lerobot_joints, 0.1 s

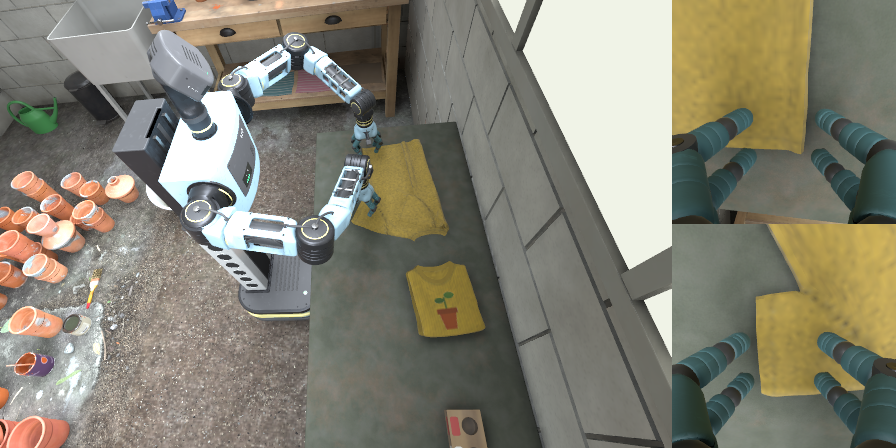R joints 85 16 -101 90 82 -78 100, 453 -8 838, 3 -2 -100, 91 -41 4, 51, tips 19 -33 131, 19 33 131, -19 33 131, -19 -33 131. L joints 89 57 -106 101 84 -72 53, 480 264 839, 4 0 -100, -99 -12 -4, 47, tips 19 31 131, 19 -31 131, -19 -31 131, -19 31 131. Torso joints 670. Base. Camera 471 -634 1805, -10 50 -86, 99 1 -11
{"right_j1.pos": 84.8, "right_j2.pos": 16.0, "right_j3.pos": -101.2, "right_j4.pos": 90.0, "right_j5.pos": 82.5, "right_j6.pos": -77.7, "right_j7.pos": 99.7, "right_grip.pos": 45, "right_thumb_x.pos": 18.9, "right_thumb_y.pos": -33.4, "right_thumb_z.pos": 131.0, "right_index_x.pos": 18.6, "right_index_y.pos": 33.4, "right_index_z.pos": 131.0, "right_middle_x.pos": -18.6, "right_middle_y.pos": 33.4, "right_middle_z.pos": 130.9, "right_ring_x.pos": -18.6, "right_ring_y.pos": -33.4, "right_ring_z.pos": 130.8, "left_j1.pos": 88.8, "left_j2.pos": 56.8, "left_j3.pos": -105.5, "left_j4.pos": 101.5, "left_j5.pos": 83.9, "left_j6.pos": -72.3, "left_j7.pos": 52.8, "left_grip.pos": 42, "left_thumb_x.pos": 18.5, "left_thumb_y.pos": 31.3, "left_thumb_z.pos": 131.1, "left_index_x.pos": 18.6, "left_index_y.pos": -31.5, "left_index_z.pos": 130.9, "left_middle_x.pos": -18.6, "left_middle_y.pos": -31.0, "left_middle_z.pos": 131.0, "left_ring_x.pos": -18.6, "left_ring_y.pos": 31.3, "left_ring_z.pos": 131.0, "t1.pos": 670.1, "forward.pos": 0.0, "left.pos": 0.0, "turn_left.pos": 0.0}

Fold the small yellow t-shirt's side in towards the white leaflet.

{"right_j1.pos": 83.9, "right_j2.pos": 15.4, "right_j3.pos": -102.1, "right_j4.pos": 88.9, "right_j5.pos": 81.9, "right_j6.pos": -76.3, "right_j7.pos": 99.4, "right_grip.pos": 46, "right_thumb_x.pos": 18.9, "right_thumb_y.pos": -32.7, "right_thumb_z.pos": 131.0, "right_index_x.pos": 18.6, "right_index_y.pos": 33.2, "right_index_z.pos": 131.1, "right_middle_x.pos": -18.6, "right_middle_y.pos": 33.2, "right_middle_z.pos": 131.0, "right_ring_x.pos": -18.6, "right_ring_y.pos": -33.6, "right_ring_z.pos": 130.9, "left_j1.pos": 87.6, "left_j2.pos": 56.1, "left_j3.pos": -105.8, "left_j4.pos": 100.1, "left_j5.pos": 83.7, "left_j6.pos": -71.3, "left_j7.pos": 52.2, "left_grip.pos": 41, "left_thumb_x.pos": 18.5, "left_thumb_y.pos": 31.5, "left_thumb_z.pos": 131.0, "left_index_x.pos": 18.6, "left_index_y.pos": -31.1, "left_index_z.pos": 130.9, "left_middle_x.pos": -18.6, "left_middle_y.pos": -31.6, "left_middle_z.pos": 130.9, "left_ring_x.pos": -18.6, "left_ring_y.pos": 30.9, "left_ring_z.pos": 130.9, "t1.pos": 670.3, "forward.pos": 0.0, "left.pos": 0.0, "turn_left.pos": 0.0}
